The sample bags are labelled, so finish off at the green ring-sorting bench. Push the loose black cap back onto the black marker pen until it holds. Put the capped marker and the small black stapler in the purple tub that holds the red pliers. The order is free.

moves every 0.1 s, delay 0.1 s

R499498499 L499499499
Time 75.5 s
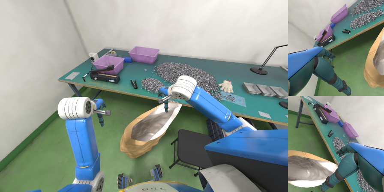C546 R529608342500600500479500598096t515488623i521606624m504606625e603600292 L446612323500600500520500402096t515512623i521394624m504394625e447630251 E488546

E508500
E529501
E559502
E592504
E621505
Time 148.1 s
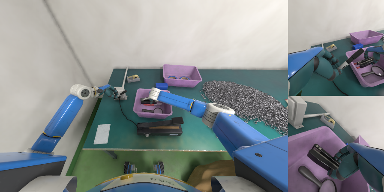C549 R516663376500600499505501600031t515522624i522567625m505568624e581595302 L453627359557582500500500400006t517463623i523443624m505441624e396612260 E500549

R496527500500499500500
R497520500501499500500
R498515499
R500507499
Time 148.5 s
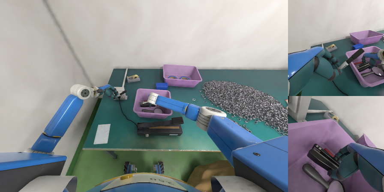C549 R515674377500600499503501600031t515522624i522567625m505568624e576599300 L453627359557582500500500400006t517463623i523443624m505441624e396612260 E500549

hold
hold
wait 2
R500501500
R500504501
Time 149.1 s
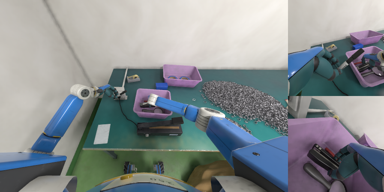C549 R514676377500600500503500600031t515522624i522567625m505568624e575600300 L453627359557582500500500400006t517463623i523443624m505441624e396612260 E500549

R499506501
R500506501
R501507500e494499502
R502506499
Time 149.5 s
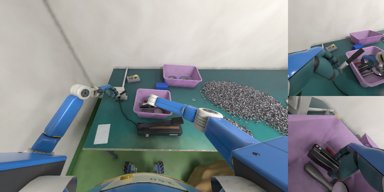C549 R514678378500600500503500600031t515522624i522567625m505568624e572601300 L453627359557582500500500400006t517463623i523443624m505441624e396612260 E500549

R500504499
R501503499
R500501499t502522495m500493498
R501500499 Lt507468482i497523487
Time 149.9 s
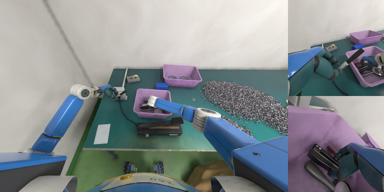C549 R514681378500600500503500600031t515522624i522567625m505568624e571601300 L453627359557582500500500400006t517463623i523443624m505441624e396612260 E500549

hold
hold
hold
Lt504469483i500525487m500505498
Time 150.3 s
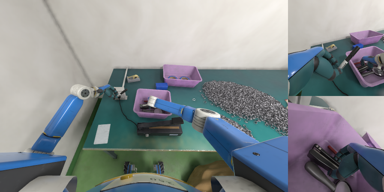C549 R514682378500600500503500600031t515522624i522567625m504568625e571601300 L453627359557582500500500400004t519462622i520441624m505444623e396612260 E500549

hold
R501498498 Lt502467483i500528486m500507498
R502498498
hold
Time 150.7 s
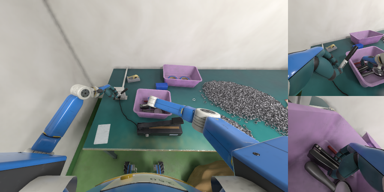C549 R514682378500600500503500600031t515522624i522567625m504568625e571601300 L453627359557582500500500400004t520462622i520441624m504444623e396612260 E500549

Lt501472484i499520490m500508496
Li499522489m500505498
Lt497506505i500500502m500497505
Lt497507505
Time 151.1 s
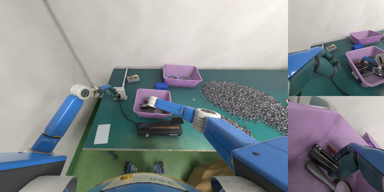C549 R515682377500600500503500600031t515522624i522567625m504568625e571602299 L453627359557582500500500400000t518451619i522445624m504453619e396612260 E500549

Lt498505504i500503501m500497505
Li500506500
Lt501486495i499511496m500505498
Lt502473487i498519491m501509495
